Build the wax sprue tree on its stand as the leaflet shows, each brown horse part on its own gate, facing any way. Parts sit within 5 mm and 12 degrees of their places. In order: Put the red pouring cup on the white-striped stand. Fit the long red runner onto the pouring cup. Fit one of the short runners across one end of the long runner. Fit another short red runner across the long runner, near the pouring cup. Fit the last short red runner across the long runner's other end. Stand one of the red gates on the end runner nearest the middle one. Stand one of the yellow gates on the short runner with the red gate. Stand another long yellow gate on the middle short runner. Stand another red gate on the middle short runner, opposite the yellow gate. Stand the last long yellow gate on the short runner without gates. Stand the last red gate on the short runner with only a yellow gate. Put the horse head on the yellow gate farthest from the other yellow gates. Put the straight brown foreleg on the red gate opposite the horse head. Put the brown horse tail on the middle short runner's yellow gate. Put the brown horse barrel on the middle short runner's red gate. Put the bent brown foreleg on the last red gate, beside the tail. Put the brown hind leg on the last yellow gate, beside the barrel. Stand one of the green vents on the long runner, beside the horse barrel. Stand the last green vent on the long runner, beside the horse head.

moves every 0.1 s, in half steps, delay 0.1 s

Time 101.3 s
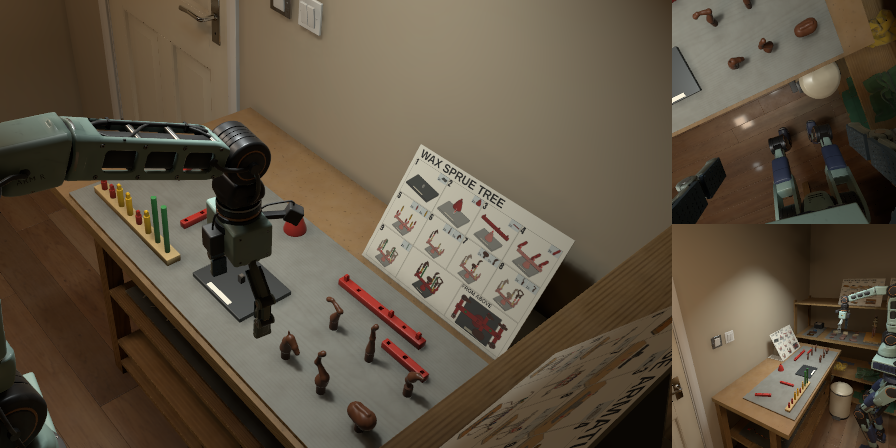C539 R478710451499600500554501416138e410618400

hold
R511500509502500498500
R527500523504498496500
R545502542505496493500
R560502556507496489500
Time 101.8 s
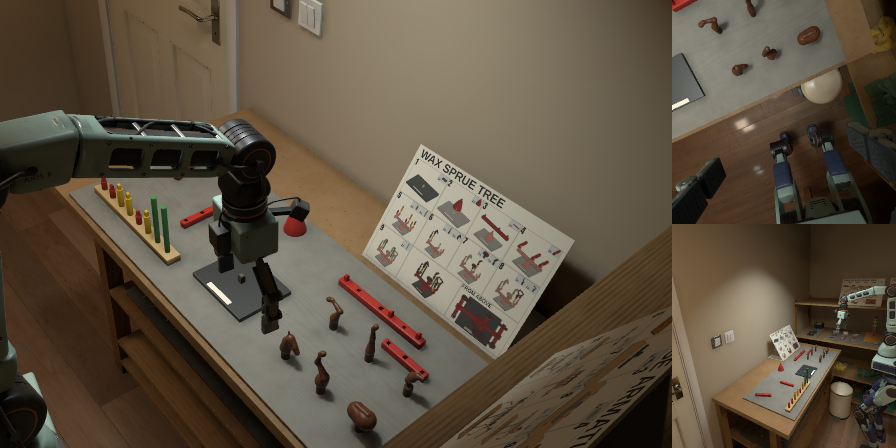C539 R485710458503600504555501417138e413619404

R569504563508494485500
R576502568512494481500
R580502572514494478500
R580502574516492478500
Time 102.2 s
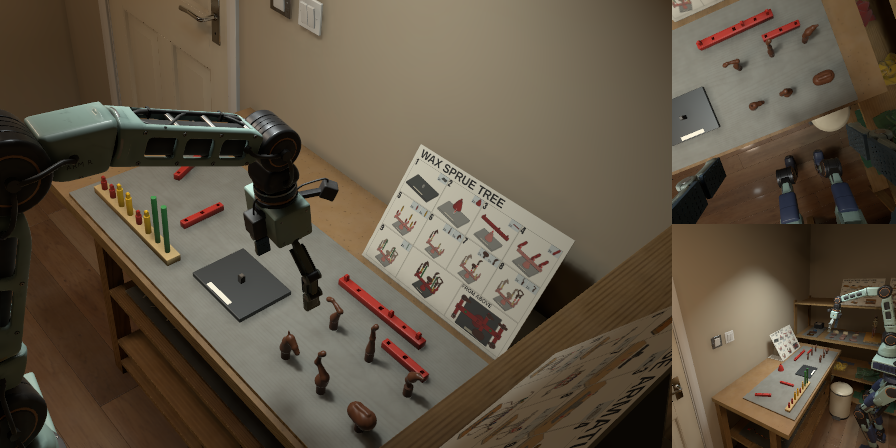C539 R500711471514598511558500419138e421621413

R578502572516490478500
R580500574518490478500
R580500574518492478500
R580502574518492478500
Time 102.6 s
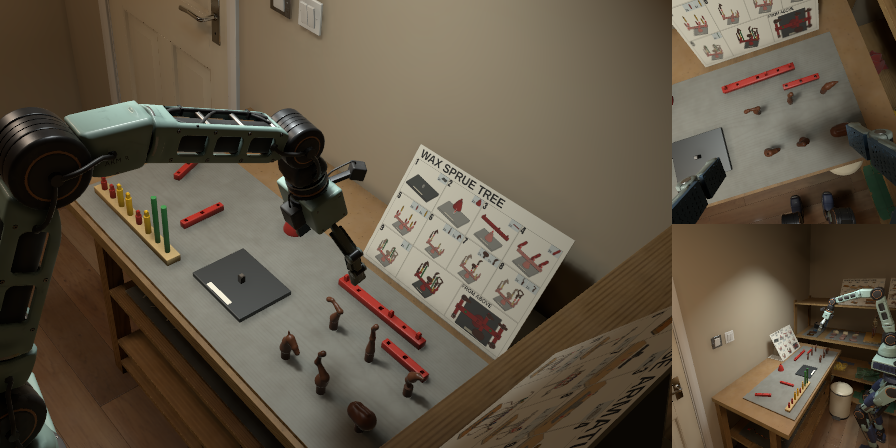C539 R517711487527593523564500423138e429625420

R580502574518492480500
R580500572518492480500
R576500568516494482500
R567500561512494485500
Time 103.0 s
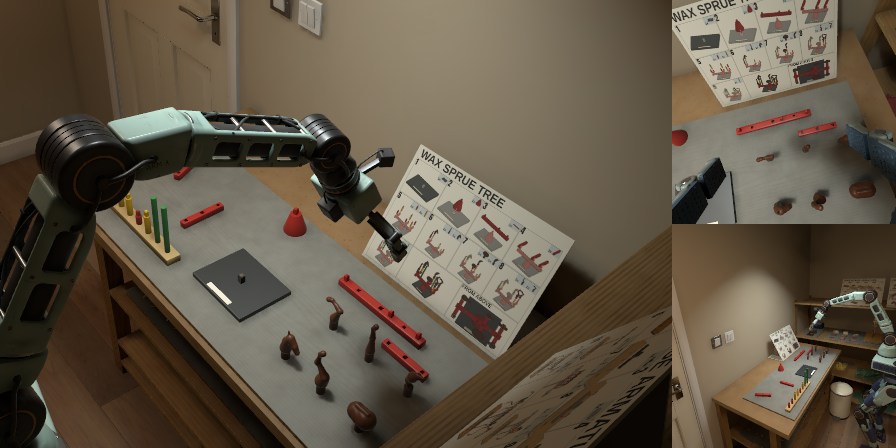C539 R536712505538585536568500427138e439631427

R554500553511496489500
R542500538509498491500
R524498522
R509498509
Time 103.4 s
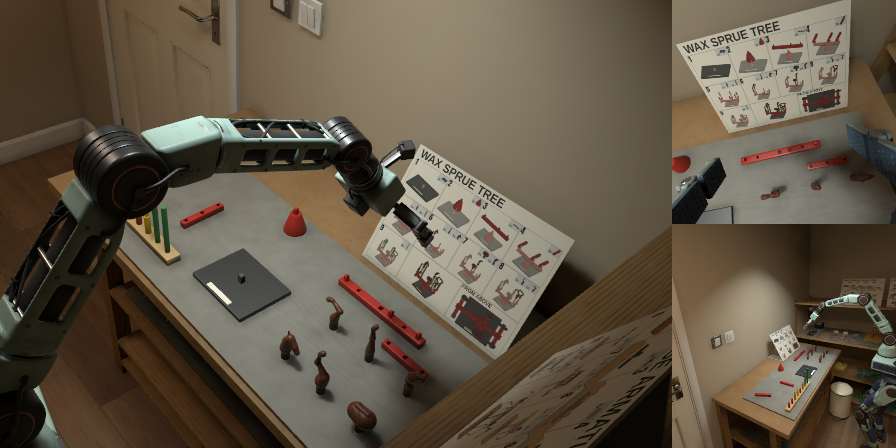C539 R544712511542581540569500428138e446637432

hold
R500500500
R500500500500500500494
R494510501
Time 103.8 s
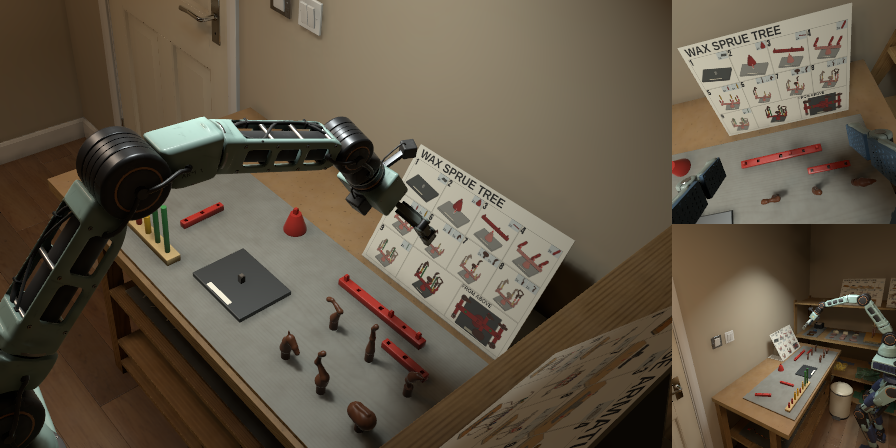C539 R544712512542581540569500428133e446637432

R486526499496500504480
R474544497491500509500
R465562496485500514468
R459574494482500518500
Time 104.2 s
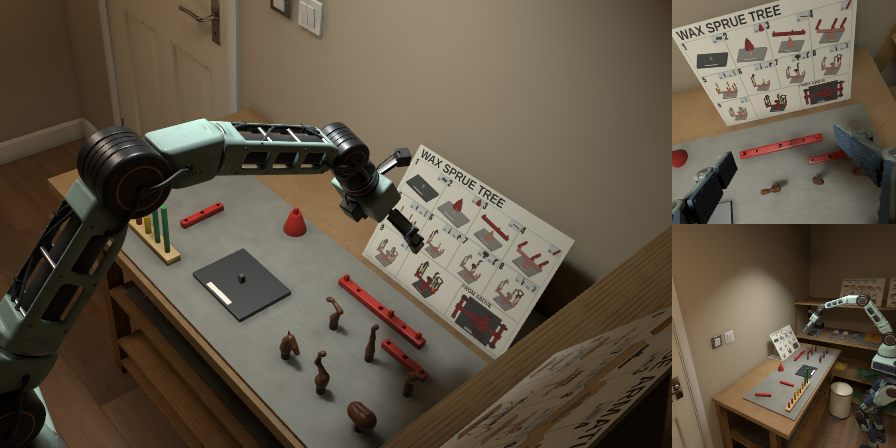C539 R538723511535587534570500428105e446638434

R455582493478500522461
R451588493476500525500
R453584495476500525466
R453584495476500525500
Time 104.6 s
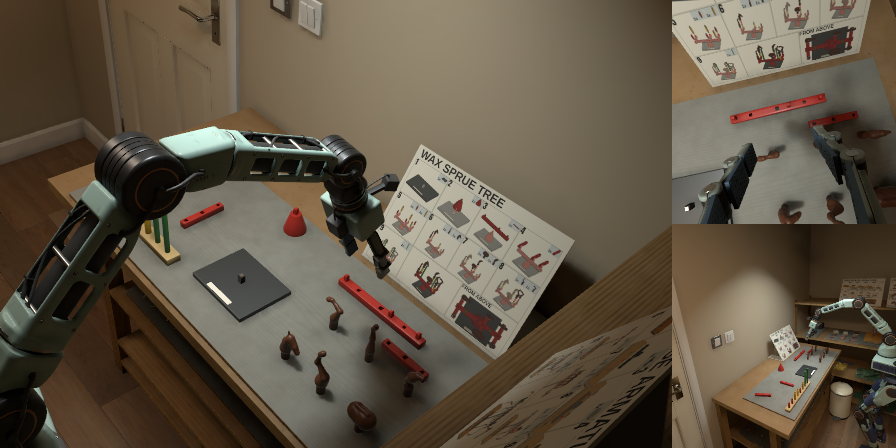C539 R527742510518597518570500428058e450646442

R455584495476500525473
R455580495478500522500
R459570496484500518490
R468554497489500511500
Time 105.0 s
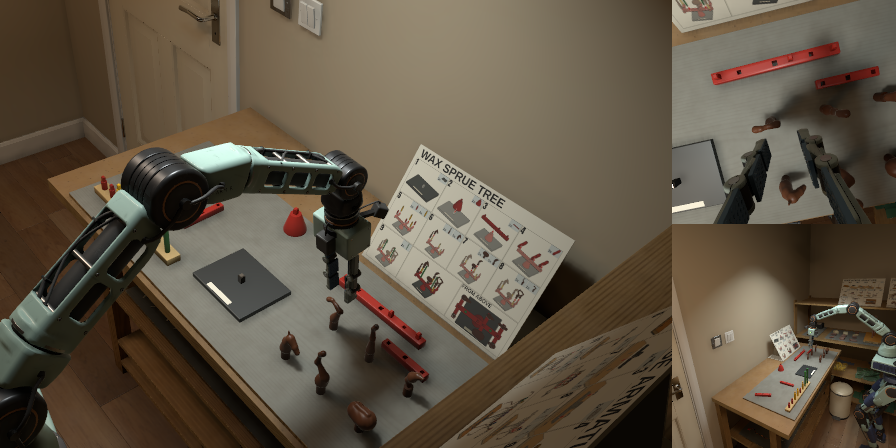C539 R519757509504600504570500428033e454657450

R477540496493500509500
R486524497496500504500
R494510499498500502500
hold
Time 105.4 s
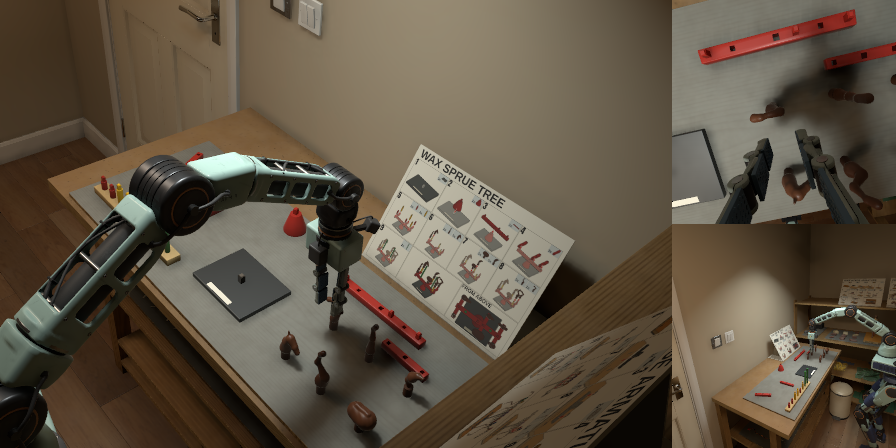C539 R515763508500600500570500428032e455660452

hold
hold
B501502500
B502506500
R500500502 B503510500
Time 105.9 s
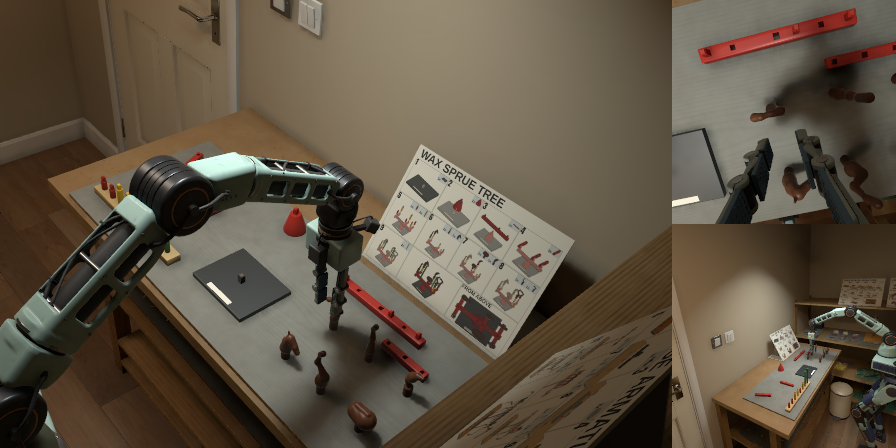C539 R515763509500600500570500428032e455660453

B504513500
B506516500
B507520500
B508523500
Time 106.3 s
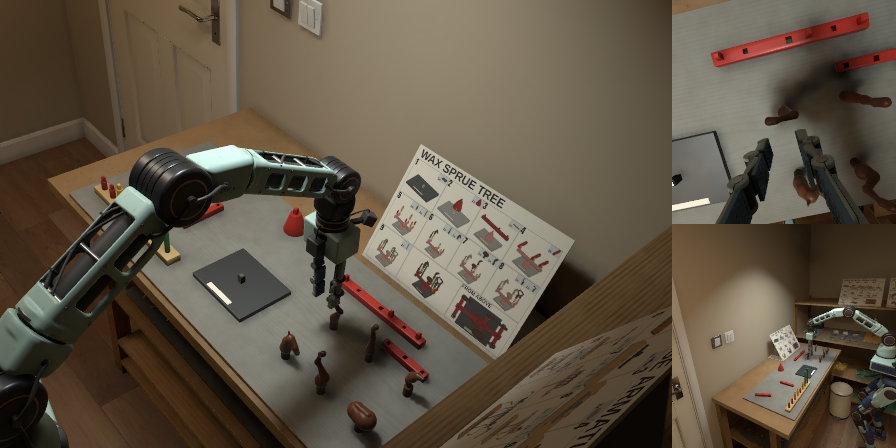C539 R514763515500600500570500428032e453660461

B508525500
B509528500
B510530500
B512533500
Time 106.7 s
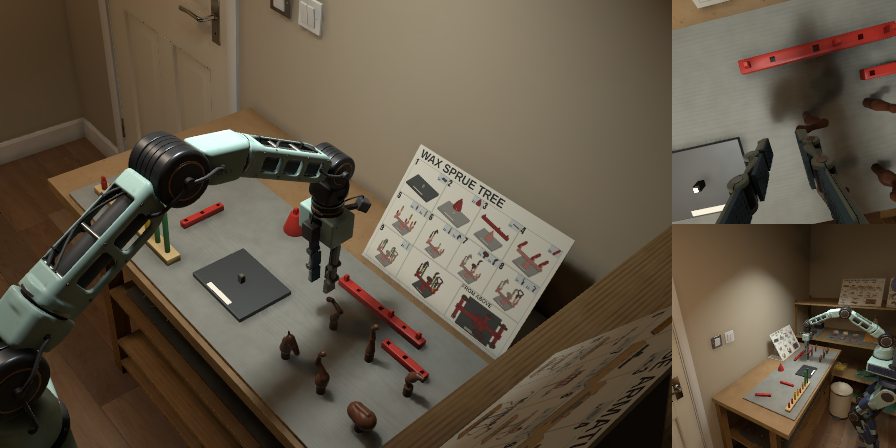C539 R511763527500600500570500428032e450660473

B512535500
B512536500
B512537500
B513538500
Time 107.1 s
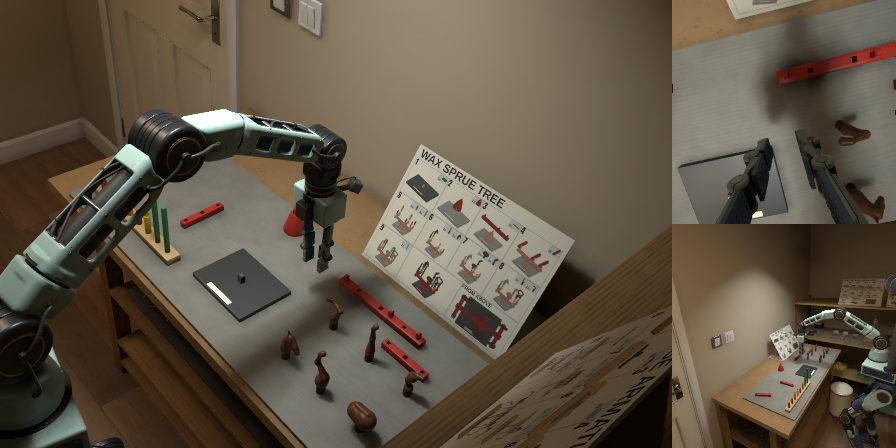C539 R507763543500600500570500428032e446660489

B513538500
B513538500
B513538500
B513537500
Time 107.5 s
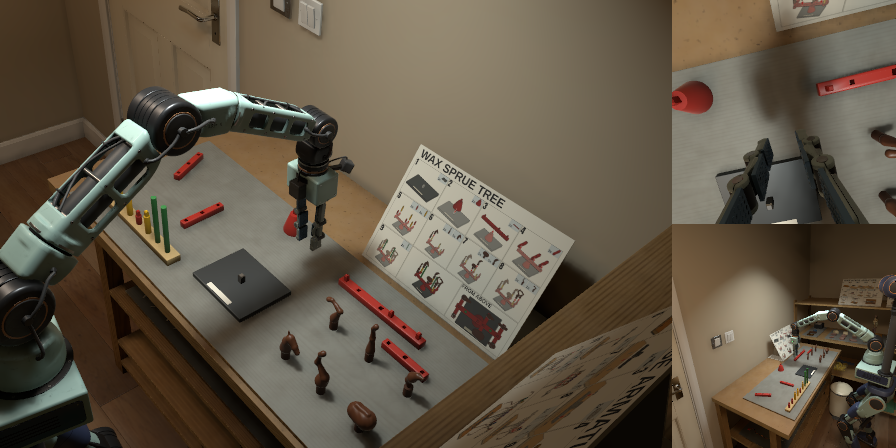C539 R503763561500600500570500428032e442660507

B512535500
B512534500
B511533500
B510531500
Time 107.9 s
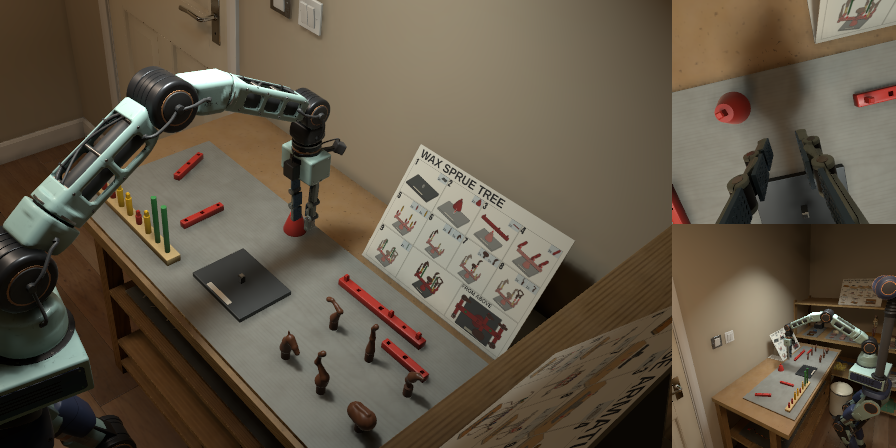C539 R498763579500600500570500428032e439660523

B510529500
B509526500
B508523500
B507520500
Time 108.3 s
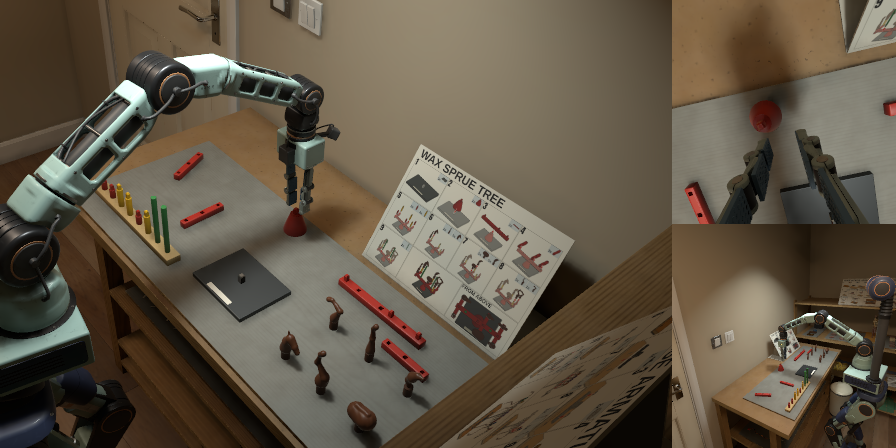C539 R496763590500600500570500428032e436660535

B506516500
B504513500
B503510500
B502506500
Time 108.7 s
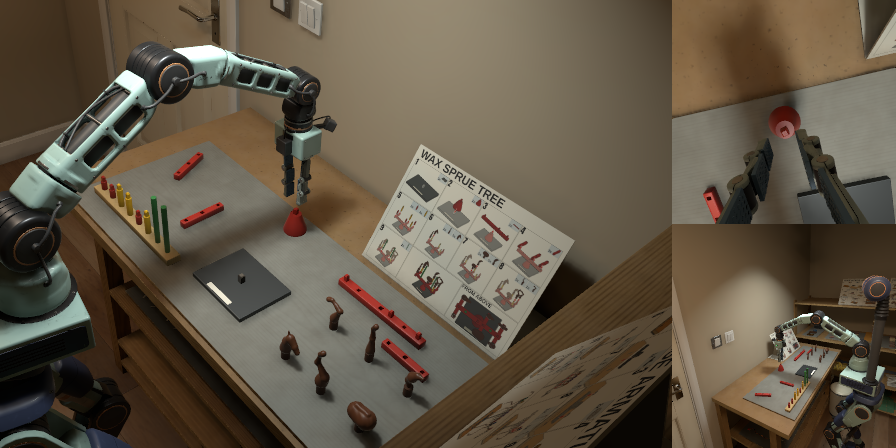C539 R494763597500600500570500428032e434660541

hold
hold
hold
hold
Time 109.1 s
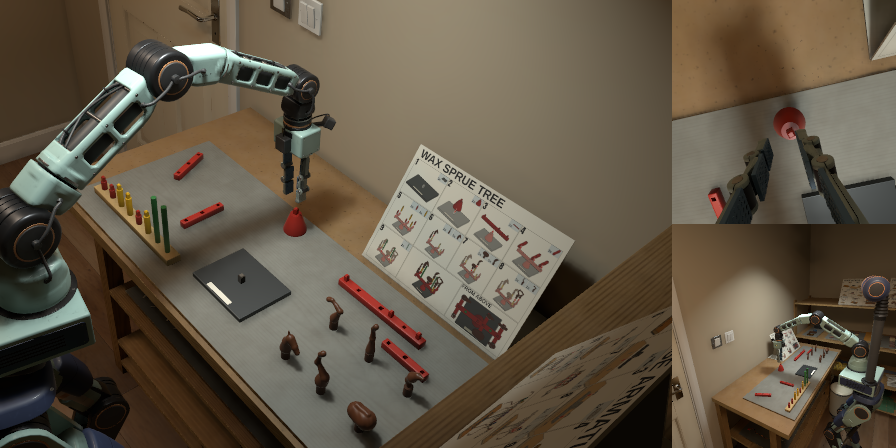C539 R494763598500600500570500428032e434660542

R504516496500492500500
R507532489500486500500
R507542489500488500500
R506538495
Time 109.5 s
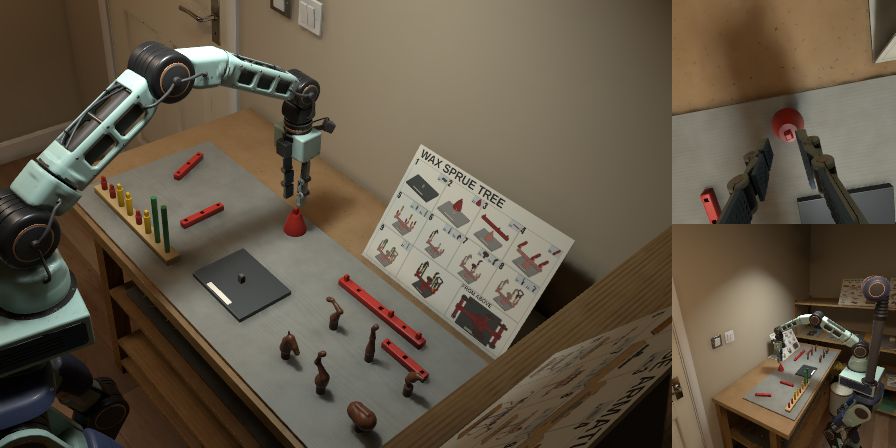C539 R495768596500600500574500433032e436662541

R502530500
R500522500
hold
R500502500
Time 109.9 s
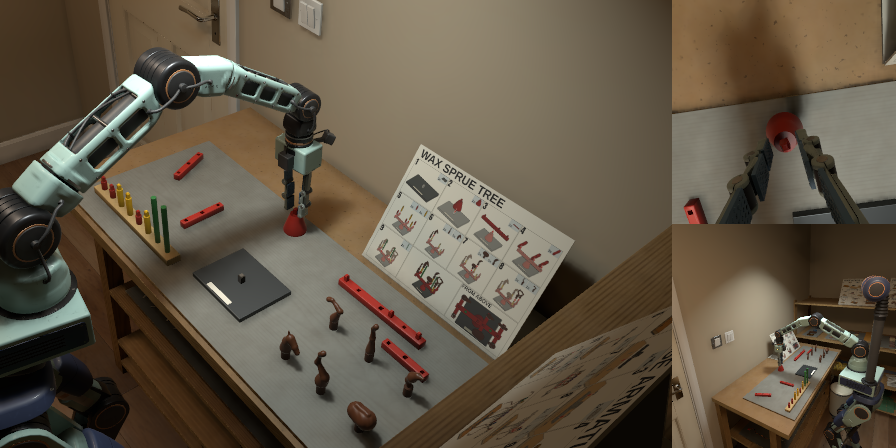C539 R495774596500600500575500434032e437665542

hold
R500500500500500500468
hold
hold
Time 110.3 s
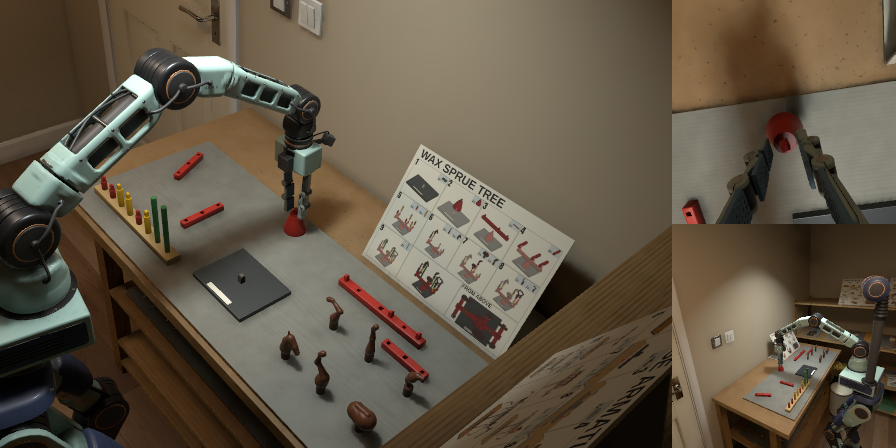C539 R495774596500600500575500434028e437665542

hold
hold
hold
hold
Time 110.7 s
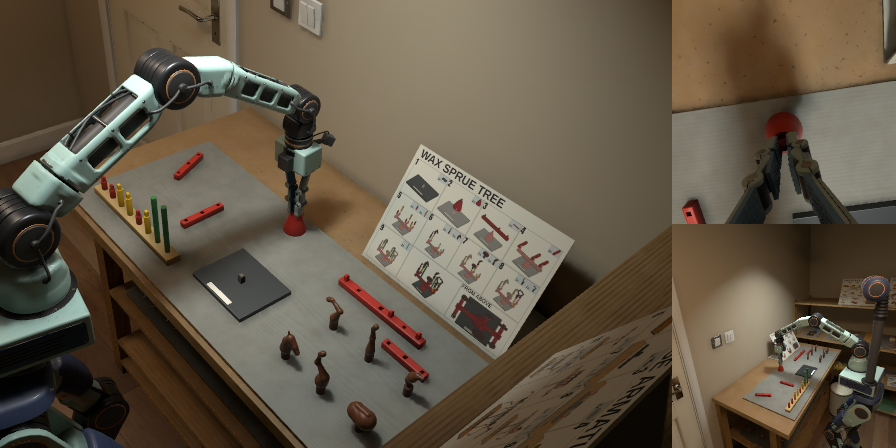C539 R495774596500600500575500434009e437665542

hold
R498482496
R493466487
R478466462500502500500
R465476437498504500500
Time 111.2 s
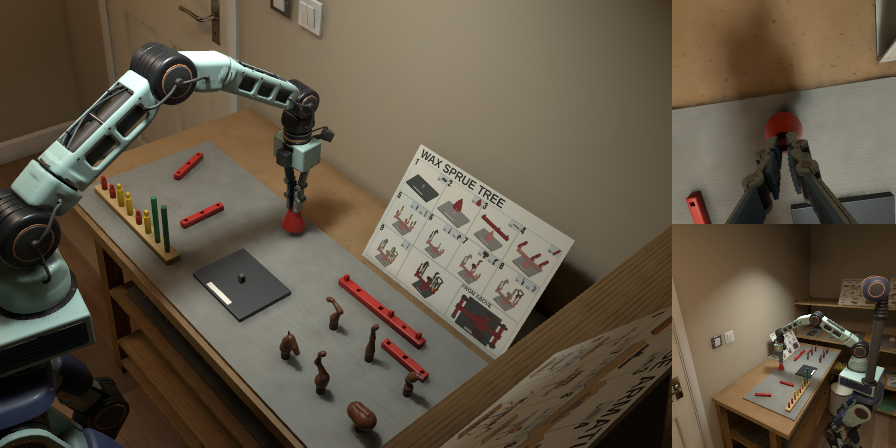C539 R493769592500600501575500433009e434658539

R455482420498506500500
R448486411498506502500
R446488407498508502500
R448486407498508502500
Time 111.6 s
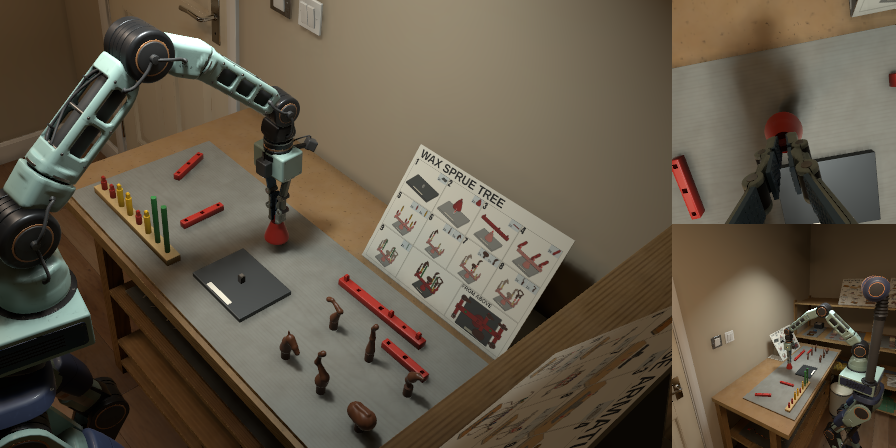C539 R481765571501600501571500429009e426642529

R448488407498508502500
R448488407498506502500
R453488416498506502500
R460492428
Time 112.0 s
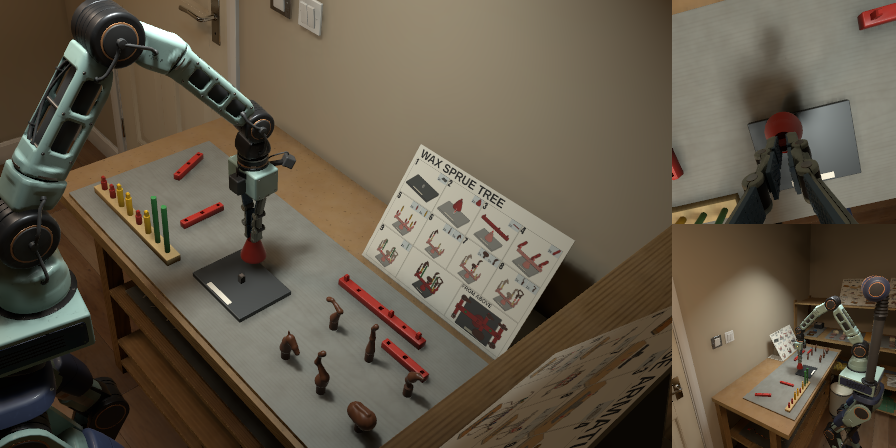C539 R471762553500600500567500426009e418632517

R470498449498504502500
R480504466
R492504483
hold
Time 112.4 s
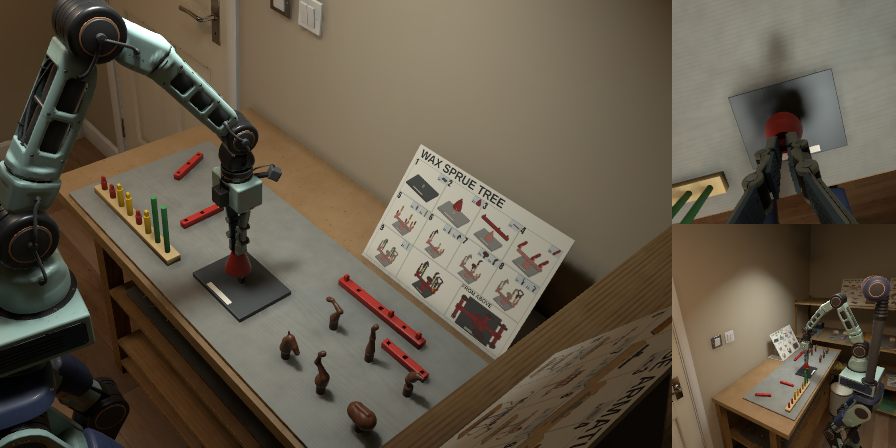C539 R466763545499600500566500425009e415629513

hold
hold
R506502497
R512504495502500498500
R512508495
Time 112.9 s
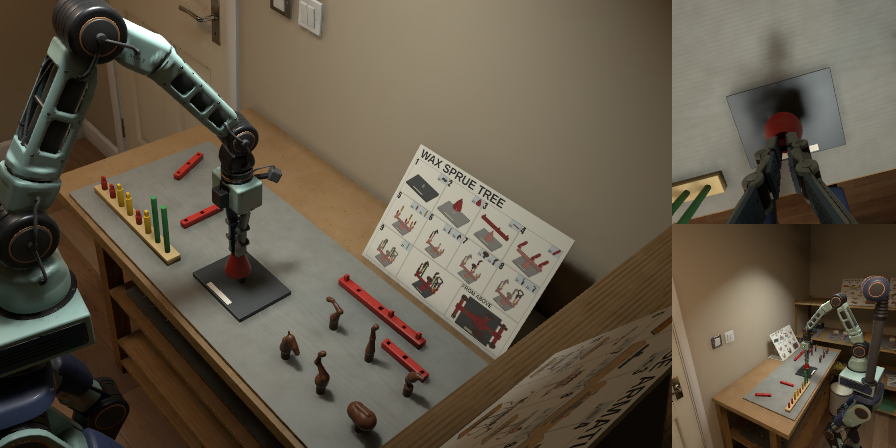C539 R468763544500600500566500425009e416629513

R506512497
R502514500
R500514500
R500518500
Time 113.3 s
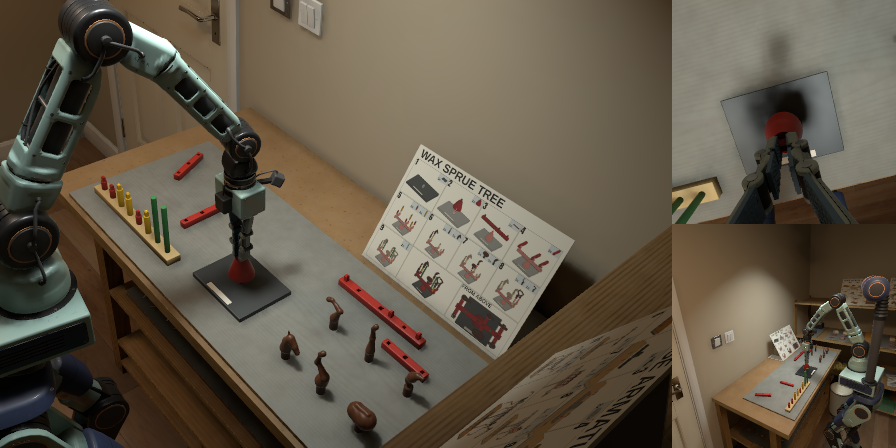C539 R468766544500600500566500425009e418630514

R500520500
R500520502
R500518502
R500510502
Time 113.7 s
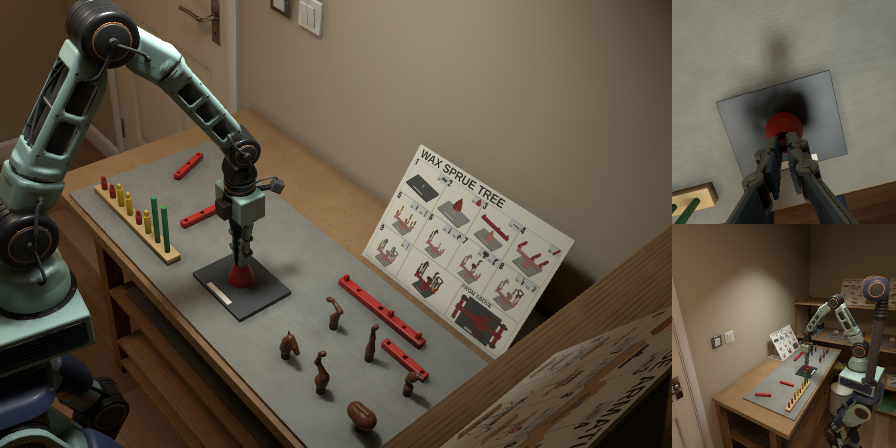C539 R468770544500600500566500425009e420632516

hold
hold
R500504502500500500513
hold
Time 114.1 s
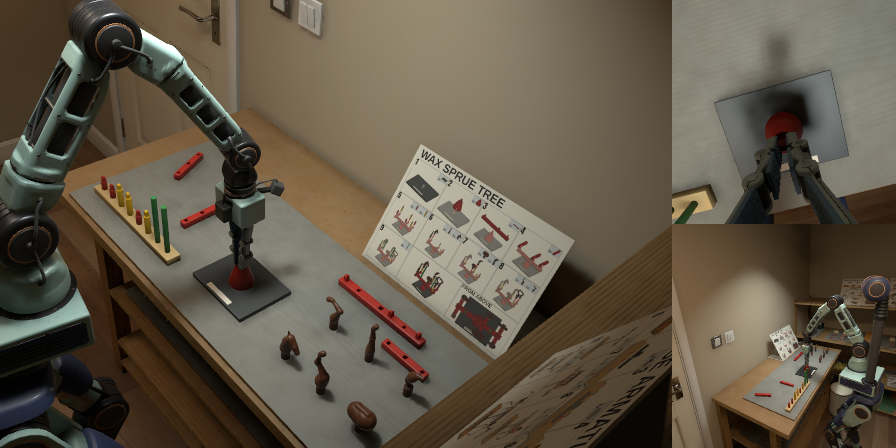C539 R468771544500600500566500425010e420632516

hold
hold
hold
hold
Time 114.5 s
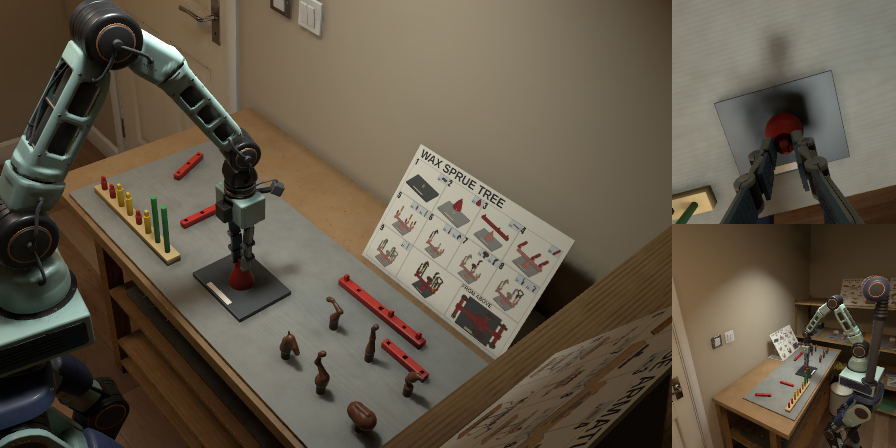C539 R468771544500600500566500425022e420632516

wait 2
R498480500
R500460498
R510444497500504500500
R526440495500512500500
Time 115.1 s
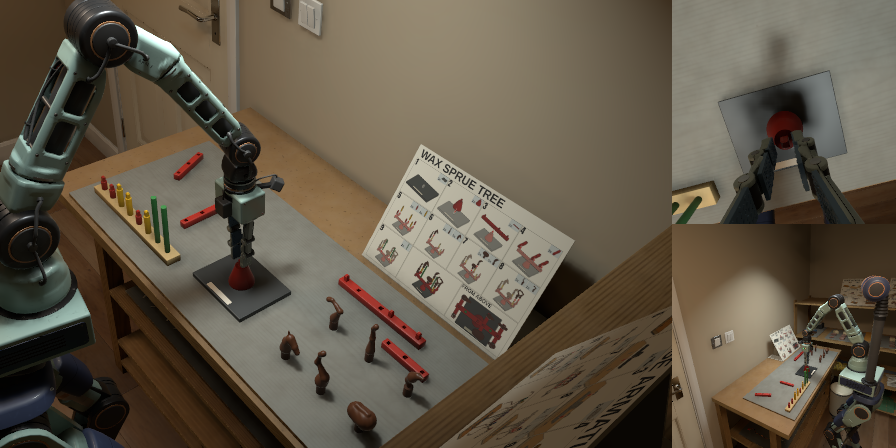C539 R469763544501600500565500424022e416629513

R555466488500528500500
R585496483500542500504
R598516480500552502500
R596520480500556500505
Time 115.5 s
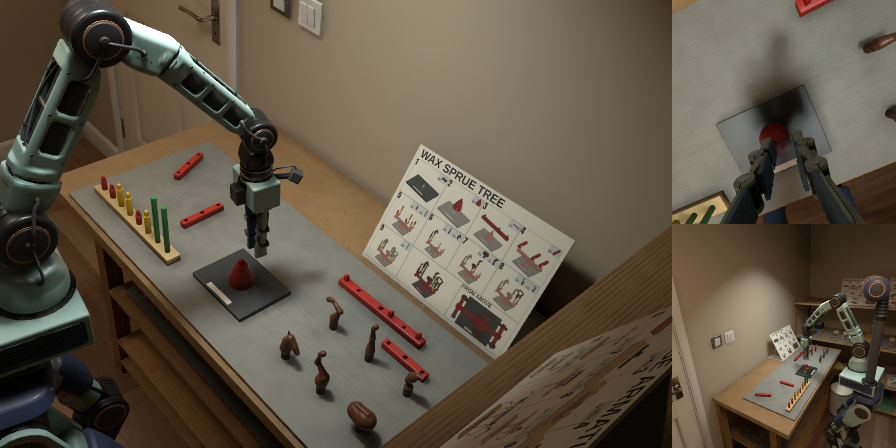C539 R485760541500600500540500409026e423633514

R594518480500560498500
R589518483500558498504
R589518483500558498500
R585518483500558498503
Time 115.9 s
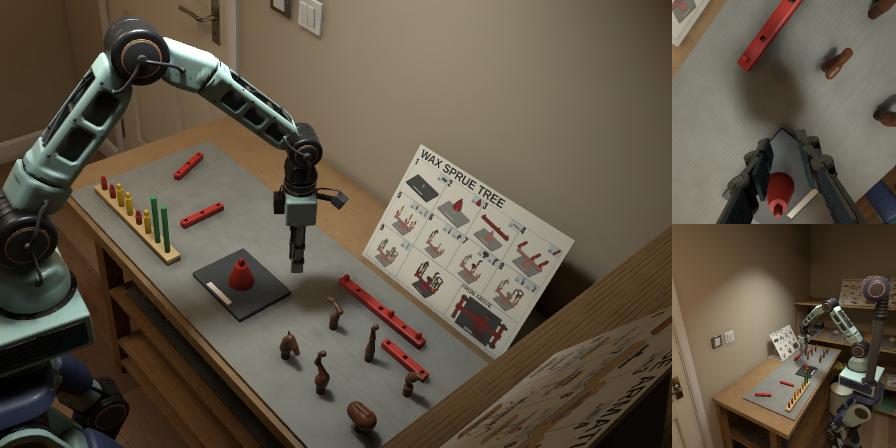C539 R503764537500600500502500400034e436644519

R587518483502558498500
R589518483502558498503
R592518480500558498500
R592518480500556498500
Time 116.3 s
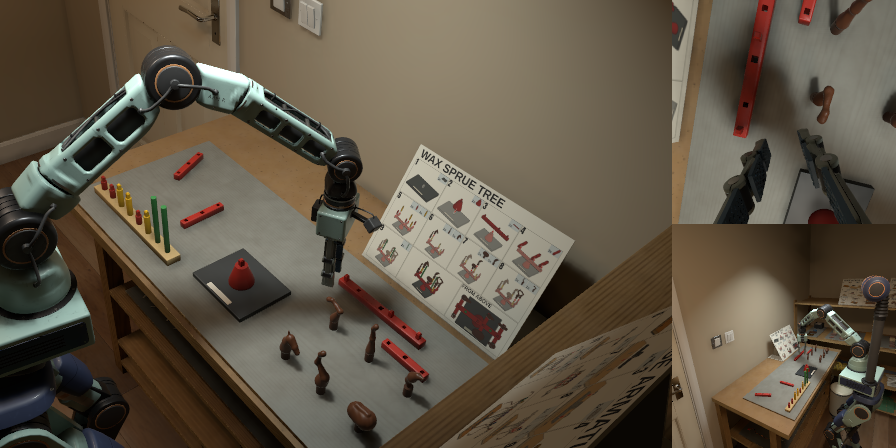C539 R525768532499600499453499412039e448658521

R585518483500548498500
R573516486502536498503
R557512490502526496500
R541508492500518498500
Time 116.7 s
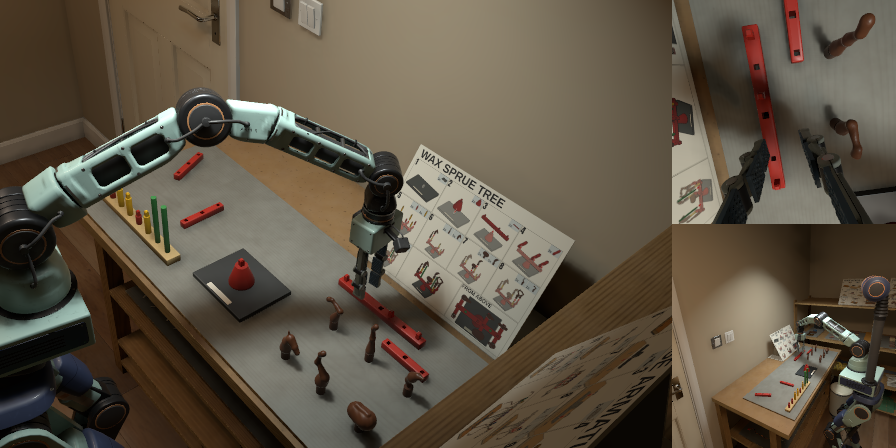C539 R541771529499600500429499430042e459674519

R520504498500508498500
hold
R500498500
hold
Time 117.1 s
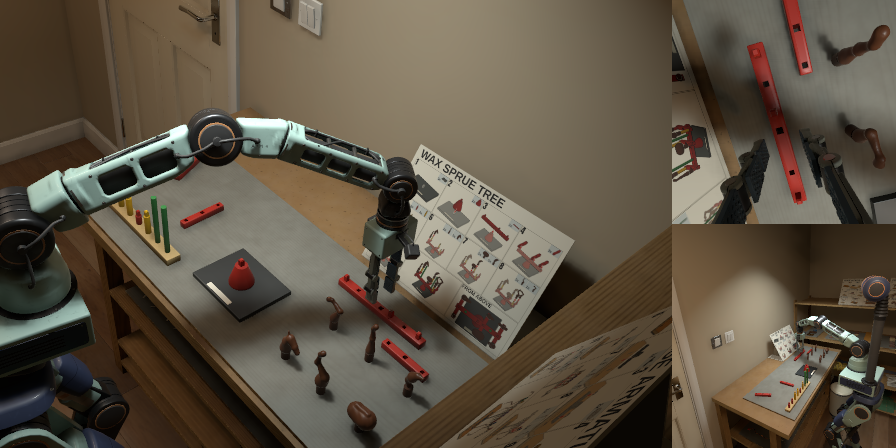C539 R544772529500600500426500432042e460677518

hold
hold
R506520499
R510540501
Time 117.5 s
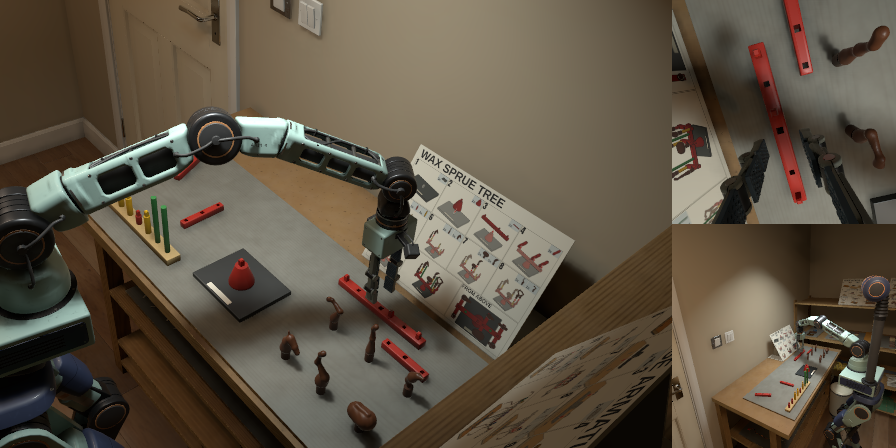C539 R545775529500600499427500432042e461678518

R508554501
R504550502
R502540500
R500528500
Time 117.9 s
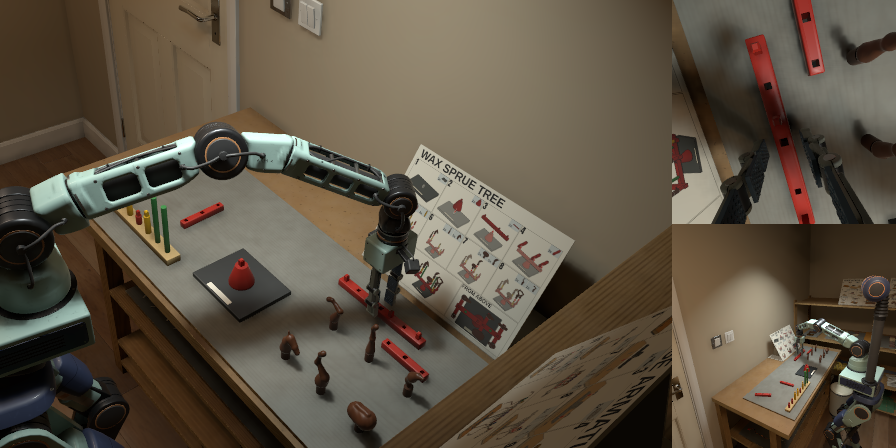C539 R546784529500600499427499432042e463686518

R500512500
hold
R500500500
R500500500500500500460
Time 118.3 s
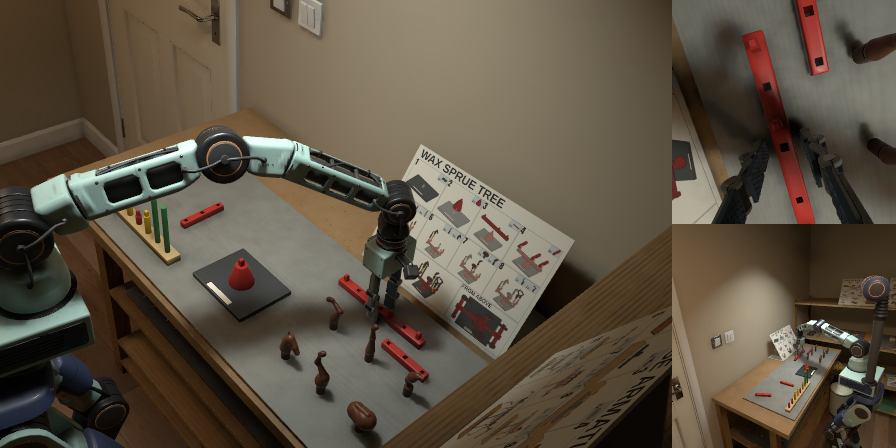C539 R546786529500600500427500432042e463686518

R500500500500500500460
R500500500500500500461
hold
R500500500
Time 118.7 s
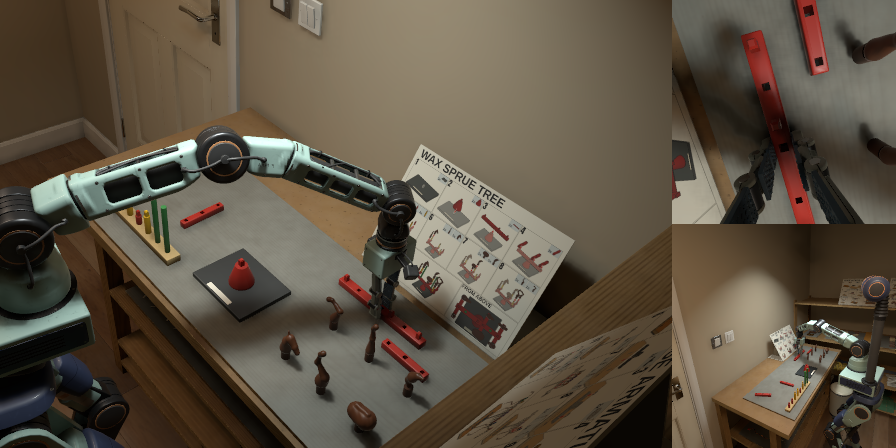C539 R546786529500600500427500432022e463686518

hold
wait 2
R500482500
R498462500
R492440501
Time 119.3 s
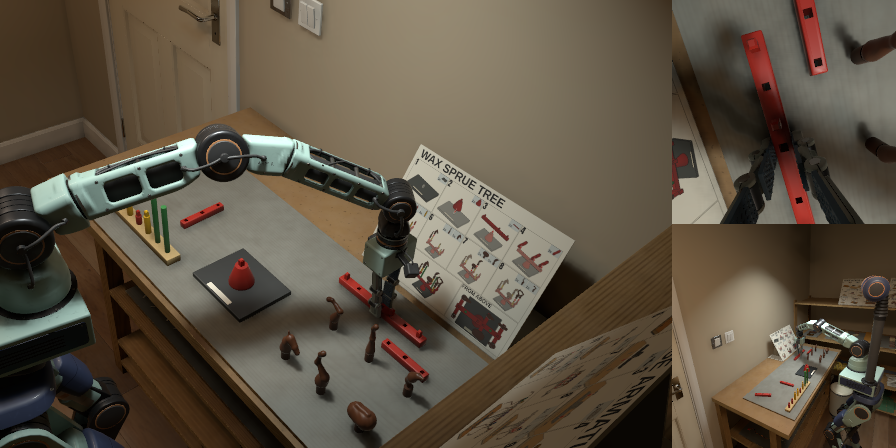C539 R545780529500600500427500432022e463684518

R480428504
R461428508e462428520
R439440512
R421458516500502502500
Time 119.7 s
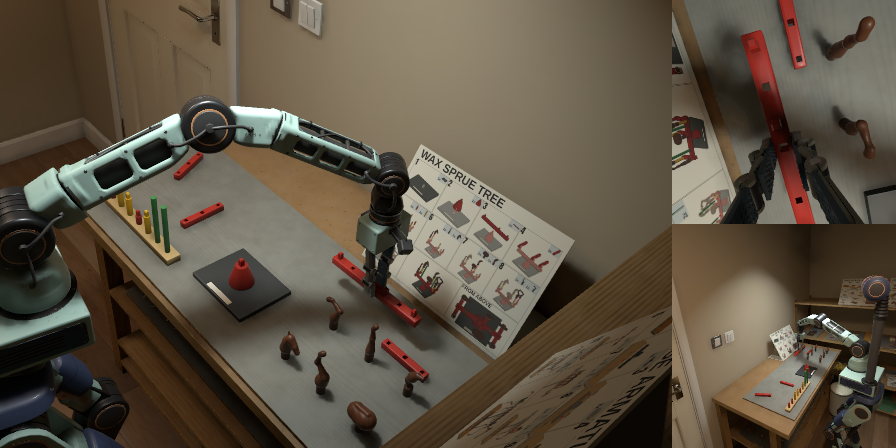C539 R537767531501600500427501432022e454668521

R407474518
R399486519
R396490521
R398494521
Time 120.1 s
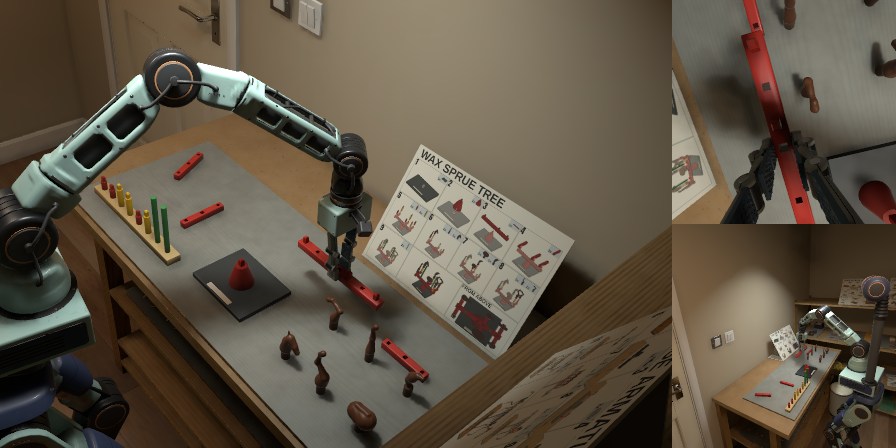C539 R516763535501600500426501433022e439650525

R396494521
R398492521
R400492521
R398494521
